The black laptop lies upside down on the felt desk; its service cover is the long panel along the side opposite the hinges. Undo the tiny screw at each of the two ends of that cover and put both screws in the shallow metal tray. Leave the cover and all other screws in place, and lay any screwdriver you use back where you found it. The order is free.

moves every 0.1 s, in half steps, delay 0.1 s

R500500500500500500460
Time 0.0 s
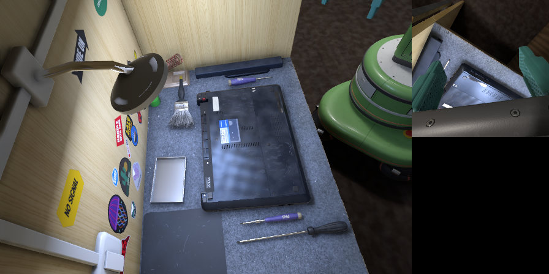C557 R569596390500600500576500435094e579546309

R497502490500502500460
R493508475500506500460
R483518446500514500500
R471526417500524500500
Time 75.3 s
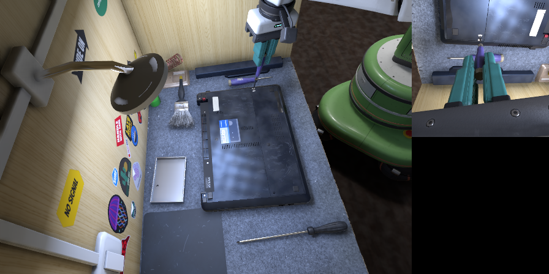C557 R520617375487599501411489455013e577540311

R504504501514378496500e496500503
R502504502516376496500e496500503
R502504502516376496500
R503504504516378496500e496502503
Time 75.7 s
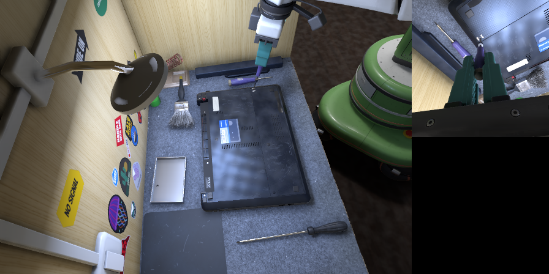C557 R521617375487599501479498402013e577539311

R503504504516378496500
R501504504516378498500e498496502
R500504502516376498500
R498504502516376496500e496500503
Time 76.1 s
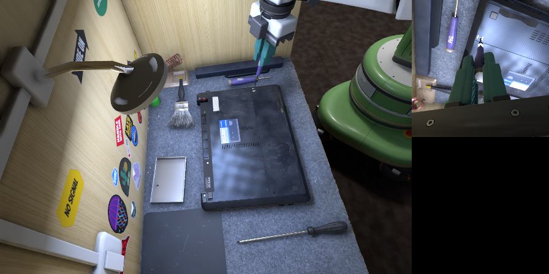C557 R521617376487599501562509422013e577539312

R498504502516378498500
R498504502516378498500e498502500
R498504500516378498500
R498502500516384498500e500500500
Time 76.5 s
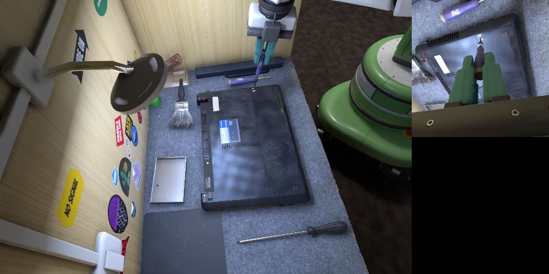C557 R520617376488599501599512501013e576539312

R500498500510426499500
R500494502502480500500
R500492502494544501500
R502496502488592502500e500500500
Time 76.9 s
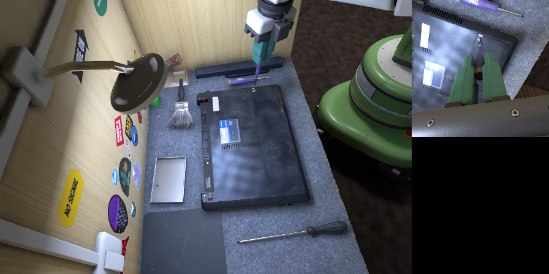C557 R520617376488599501585510551013e576538312

R504498499486616502500
R504498499486620502500e504500497
R502500498486622502500
R502500498486622502500e502500500
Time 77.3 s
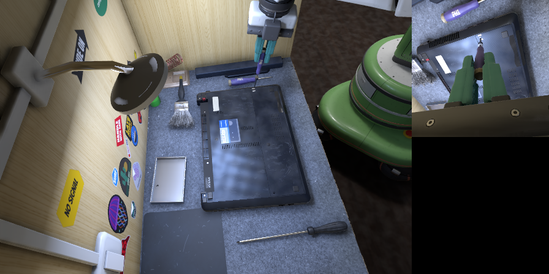C557 R521616376488599501597512477013e576539312

R502500498484622500500
R502500498484622502500e500500500
R500500498486622502500
R502498498486620502500e504498497
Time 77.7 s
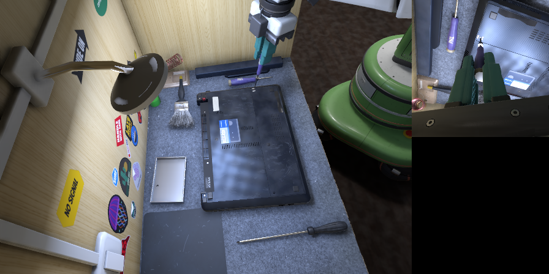C557 R521616376488599501542506410013e577539311

R500500498484620502500
R500498498484622502500e500500500
R498500498486622502500
R498500498486622502500e500502500
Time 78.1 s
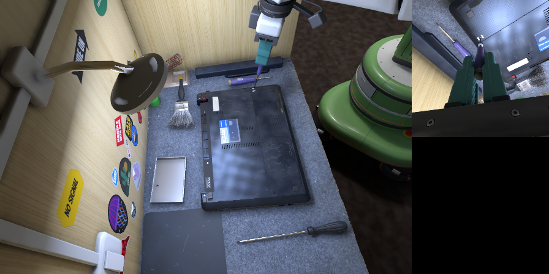C557 R521616375488599501457496410013e577540311

R498500498484622502500
R498498498484622502500e498496502
R498498500486622502500
R498498500486622502500e498500502
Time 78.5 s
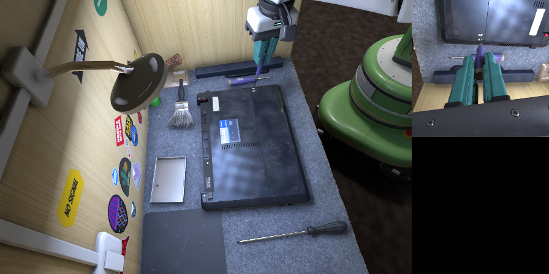C557 R520616375488599501403488478013e577540311

R498500500484622502500
R496500503484622502500e496498503
R498500502486620502500
R498498502486620502500e498496502
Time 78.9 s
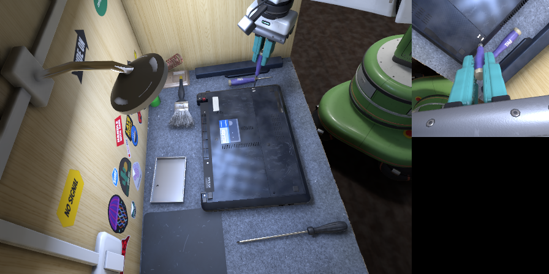C557 R520616375488599501423490563013e577541311

R501498504486622502500
R501498504484622502500e496502503
R501500504486622502500e498504500
R500500502486614502500
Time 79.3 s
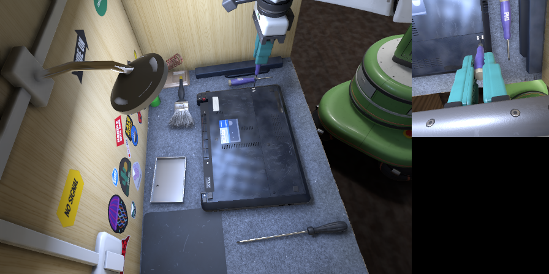C557 R520616376488599501500499600013e576541311

R500502502492572501500
R500500502496528501500
R500498500
hold
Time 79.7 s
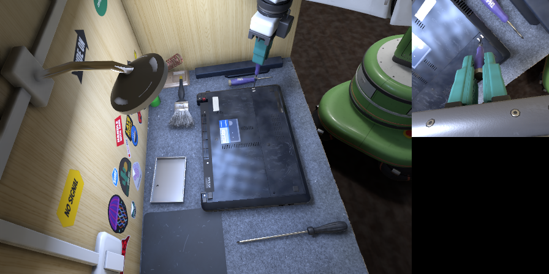C557 R520616376488599501552505585013e576542311

R500500500
R502504500e502494500
R502508500502492500500
R502506498506450499500
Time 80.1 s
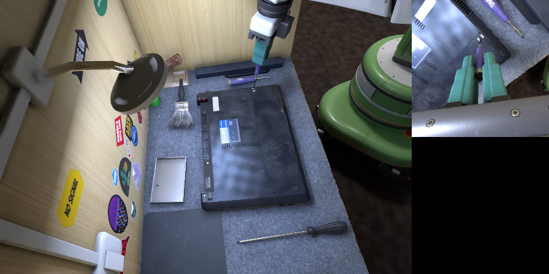C557 R520617376488599501552505585013e576541311

R500504498512406498500e500502500
R500504498514384498500
R500504498514378498500e500500500
R500504498514376498500
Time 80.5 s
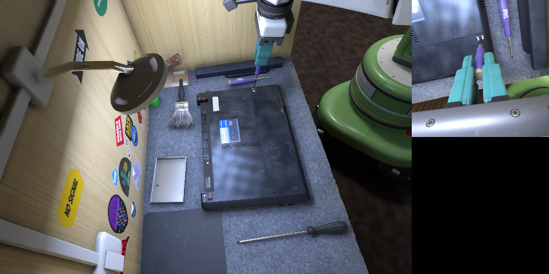C557 R520617376488599501488497599013e576541311

R501504496516376498500e502504498
R501504496516378498500
R504504497514378498500e500502500
R504504499514378496500e498498502
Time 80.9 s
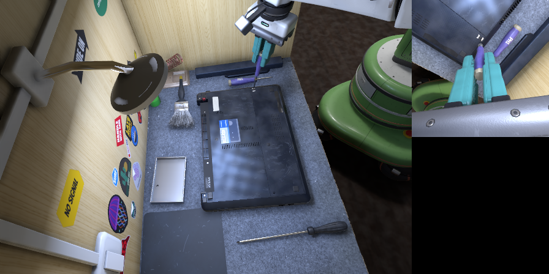C557 R520617375487599502415488552013e577542311

R504504499516378496500
R504504499516376496500e500502500
R504504499516376496500
R504504501514378496500e498502500
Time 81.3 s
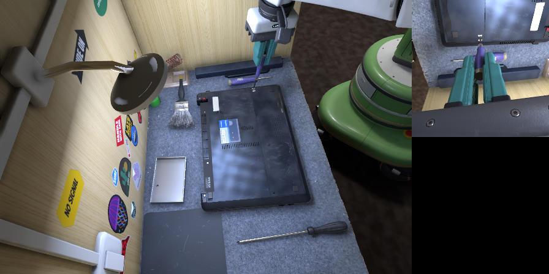C557 R520617375487599502407489465013e577542311

R504504501514378496500e496500503
R504504501516378498500
R504504501516378498500e500504500
R502504502516378496500
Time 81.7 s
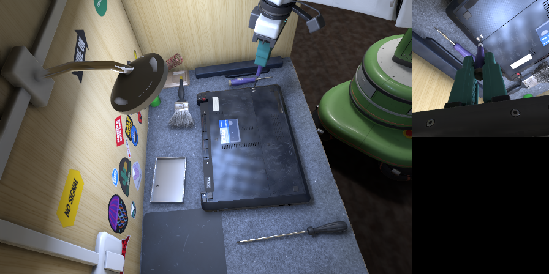C557 R521617375487599501468497405013e577542310

R501504504516376496500e496498503
R501504504516376496500
R501504504516378496500e496504503
R500504502516378498500
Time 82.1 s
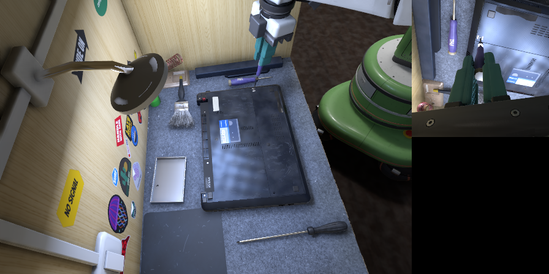C557 R521617376488599501554507416013e577542311

R500504502516378498500e498506500
R498504502516378498500
R498502502516378498500e496504503
R498502500516378498500e498502502
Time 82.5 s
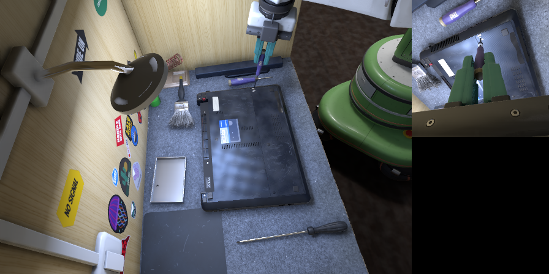C557 R520617376487599501599513490013e576542311

R498502500516386498500
R498498500510426499500
R500492502502478500500
R500492502494544501500e498492502
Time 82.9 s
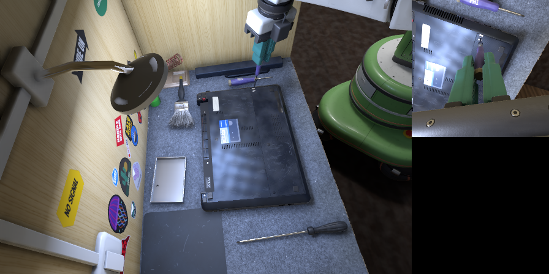C557 R520617376488599501585510552013e576543311

R502496502488594502500e500488502
R504500499486616500500
R504500499486620500500e502502498
R502498500486622502500
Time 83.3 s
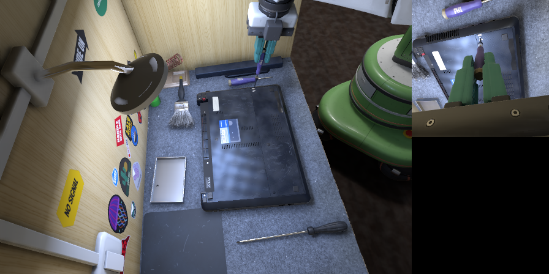C557 R520616376488599501599512488013e576542311

R502500500486622502500e504494497
R502500498486622502500
R502498498484622502500e502500498
R501498496484622502500e500498500
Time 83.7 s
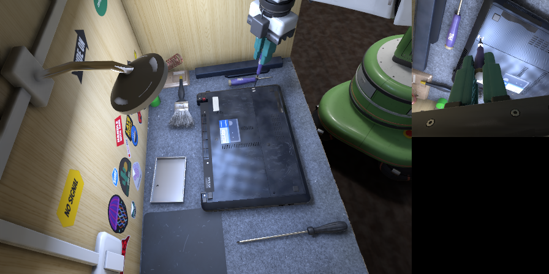C557 R521616376488599502552508415013e577542311

R500500498484620502500
R499502496486620502500e502500500
R499500496486622502500
R500498498486622502500e502496500
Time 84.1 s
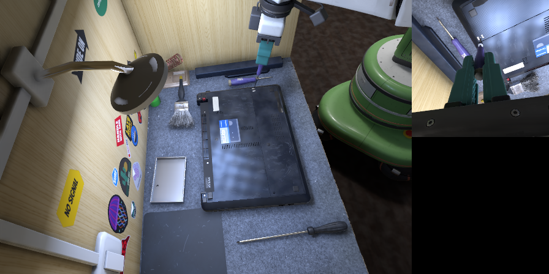C557 R521616375488599501467497406013e577542311

R498498498484622502500
R498498498484622502500e498496502
R496500499484622502500
R496498501486622502500e500498500
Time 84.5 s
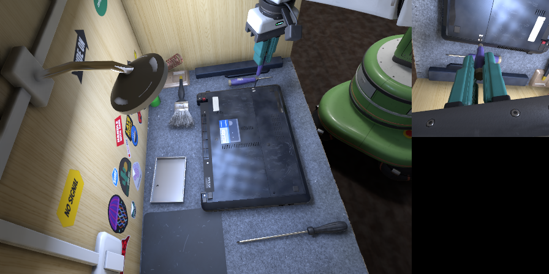C557 R520616375488599501406489467013e577542310

R498498502486622502500
R498498502486622502500e496500503
R498500502484622502500
R498500502484622502500e496498503
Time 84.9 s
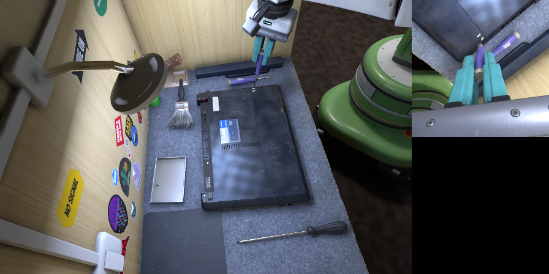C557 R520616375488599501416489553013e577542311

R498500502486620502500
R499498504486620502500e498498502
R501500504486622502500
R501500504486622502500e498496502
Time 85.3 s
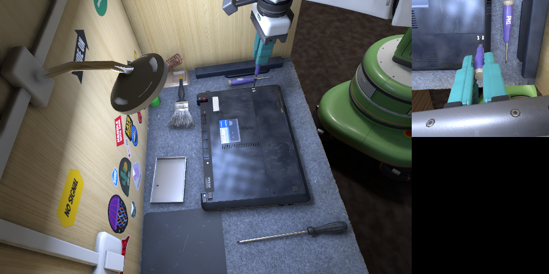C557 R519616376488599501489497599013e576542311

R500500502486614502500
R500500502490572501500
R502500500496528501500
hold
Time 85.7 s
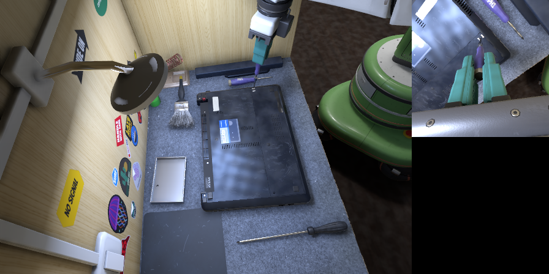C557 R519616376488599501551505586013e576542311

R500498500
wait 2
R500504500
R502510500502492500500
R502508500506452499500e500500500
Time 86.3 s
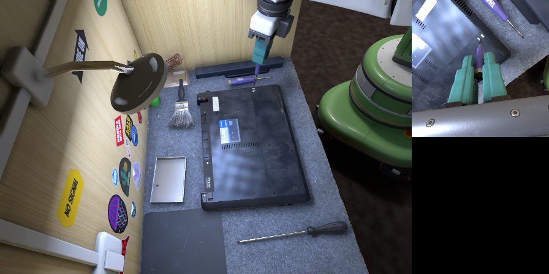C557 R520616376488599501552506585013e576542311

R500502498512406498500e500500500
R500502498514382498500
R500502498516378498500e500506500
R502502498516378498500
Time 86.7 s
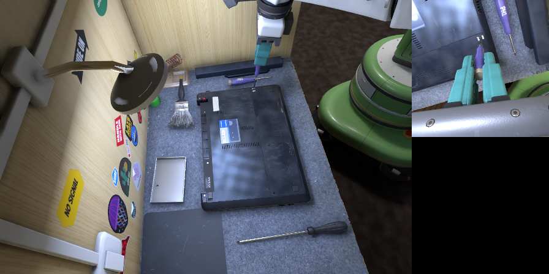C557 R519617376488599501498499600013e576543311

R502504498516378498500e502498500
R502504498514378498500
R502504498514378496500
R504504497516378498500e500504500
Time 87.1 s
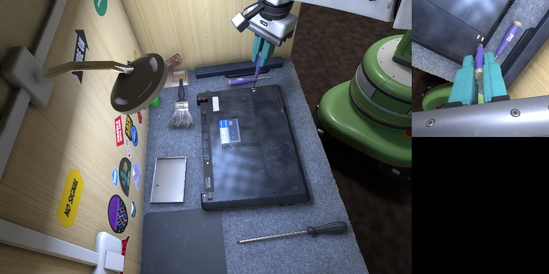C557 R520617375487599501422489561013e577543311

R504504499516376498500
R504504499516376498500e498502502
R504504501514378496500
R504504501516378498500e498504502
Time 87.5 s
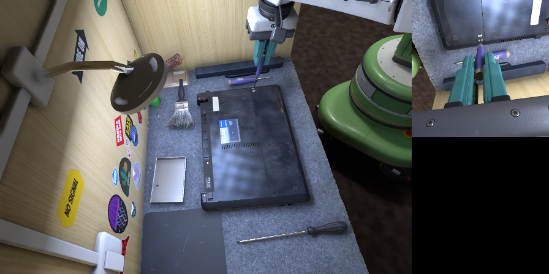C557 R520617375487599501404488476013e577543310

R504504501516378498500
R502504502516378498500e500504500
R502504502516378496500
R502504502516378496500e498506500
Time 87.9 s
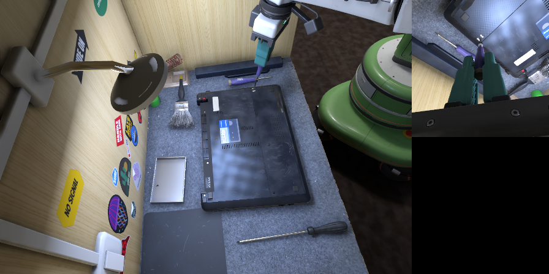C557 R521617375487599501458496409013e577544310

R500504502516378498500
R500504502516378498500e500502500
R500502502516378498500
R500502502516378498500e500504500
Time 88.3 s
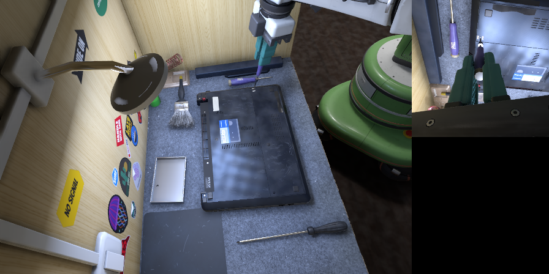C557 R521617376487599501544507411013e577544310

R498502502516378496500
R498502502516378496500e498506500
R498502500516378498500
R498502500516378498500e498508500
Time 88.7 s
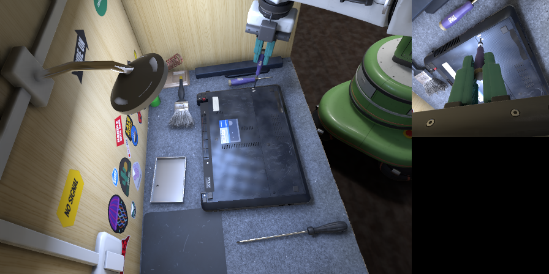C557 R520617376488599501597512479013e577545311

R498502500514386498500
R500498500508428499500
R500492500502480500500
R500492502496544501500e502490500
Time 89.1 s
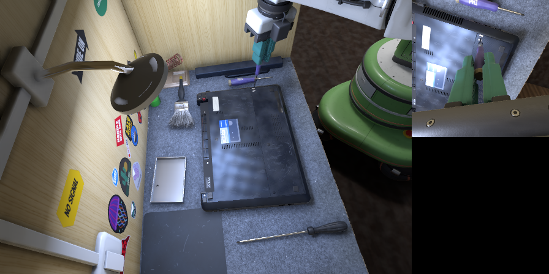C557 R520617376488599501585510552013e576547311

R502496502488594502500e500486502
R504498499486618502500
R504498499486622500500e500498500
R504500499486622500500
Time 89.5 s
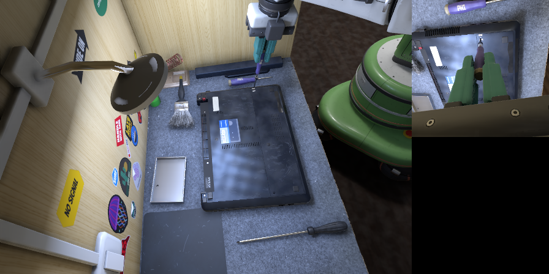C557 R520616376487599501599513499013e577545310

R502500500484622502500e498494502
R502500498484620502500
R502498498486620502500e502494500
R501500496486622502500
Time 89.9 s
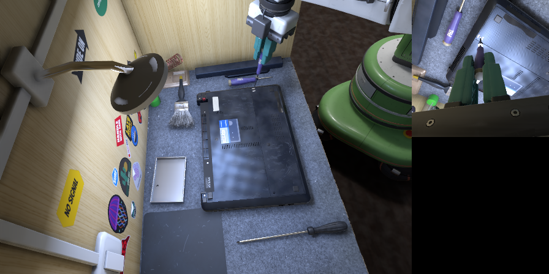C557 R521616376488599501562508422013e577545310

R501500496486622502500e502494500
R500500498484622502500
R498498498484622502500e500494500
R498500498486622502500
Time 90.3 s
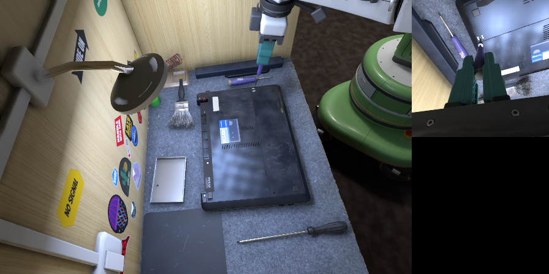C557 R521616376488599501478498403013e577544310

R497498496486622502500e502496500
R498498498486622502500
R498498500484622502500e498492502
R498500500484622502500
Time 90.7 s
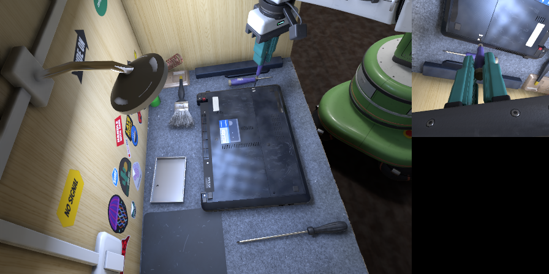C557 R520616375488599502410490457013e578544310

R498500500486622502500e500498500
R496500501486620502500
R496498503484620502500e496496503
R499498504484622502500
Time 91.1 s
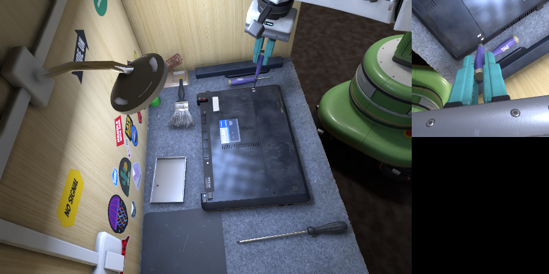C557 R520616375488599501411489543013e577543310

R500498502486622502500e498496502
R500500502486622502500
R500500502486622502500e498498502
R501500504486622502500
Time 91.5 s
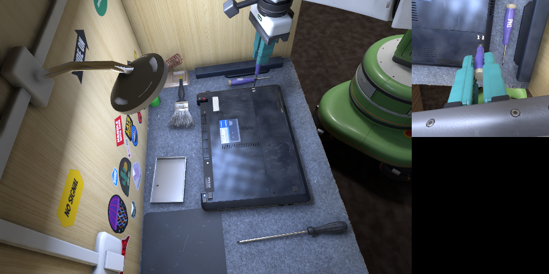C557 R519616376488599501478496597013e577543311

R501500504486614502500e498494502
R500500502490572501500
R500498502496528501500
hold
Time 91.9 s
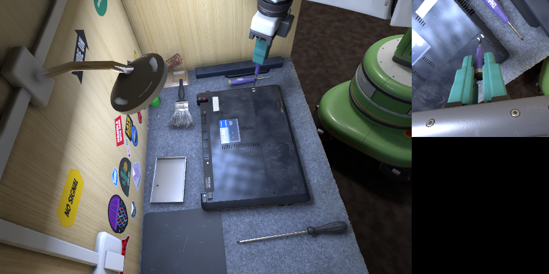C557 R520616376488599501550505586013e576542311

hold
R502506500
R502510500502492500500
R500508498506450499500
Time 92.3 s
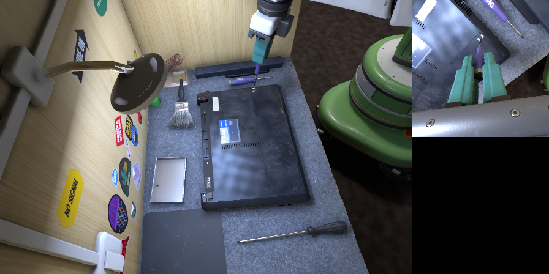C557 R520616376488599501552505585013e576543311

R500502498512406498500e500504500
R499502496514382498500
R499502496514378498500e502502498
R501502496514378498500
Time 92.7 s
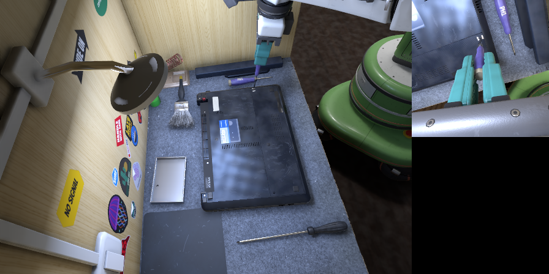C557 R520617376488599502499498600013e577544311

R501504496514376498500e500502500
R502504498514376496500
R502504498514378496500e502502498
R504504497514378498500
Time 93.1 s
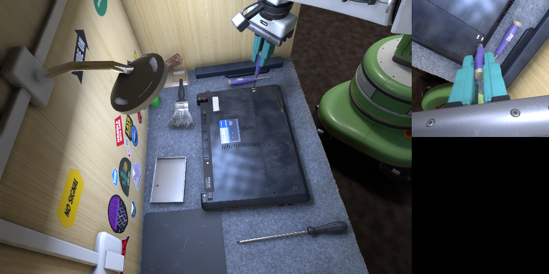C557 R520617375488599501421489561013e577545310

R504504497516378498500e504502497
R504504499516378496500
R504504499516376496500
R504504501514376496500e498504500
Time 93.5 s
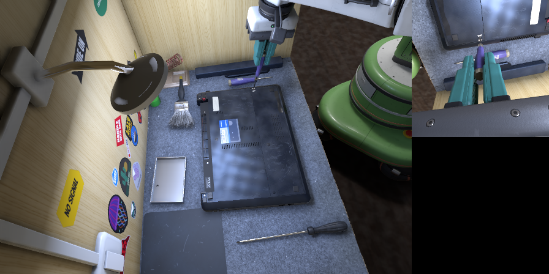C557 R520617375487599502404488477013e578545310

R504504501516378496500
R504504501516378496500e500502500
R504504503516378498500
R503504504516378496500
